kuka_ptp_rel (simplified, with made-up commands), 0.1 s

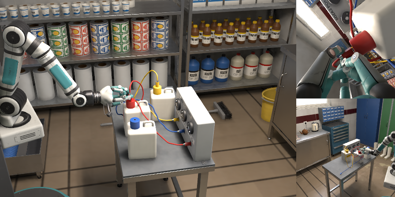R joints 30 9 141 157 57 100, 589 -209 229, 98 -19 -9, 19 98 -2, 9, tips 0 -17 150, -15 4 116, 3 9 149, -9 5 144, 21 8 90. Torso joints 573. Base. Camera -87 -1579 1071, 43 75 -49, 86 -50 -1

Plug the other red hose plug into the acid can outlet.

GRIP(0.0)
SET_thumb({thumb_x 0.0, thumb_y -12.2, thumb_z 6.5})
